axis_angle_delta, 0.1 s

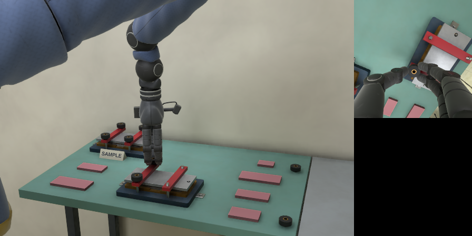R 663 64 875, 0 -1 -100, -63 -77 0, 21, tips 0 -22 176, 15 21 178, -15 21 177. Base. Camera -56 -875 1376, 62 72 -31, 75 -66 -2

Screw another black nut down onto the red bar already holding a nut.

position: 0.0 0.0 0.0; rotation: 0.02 -0.01 -1.00 25.5; gripper: 0.6; thumb: 0.0 1.0 -0.4; index: 0.0 -1.0 -0.3; middle: 0.0 -0.8 -0.2
base: 0.0 0.0 0.0
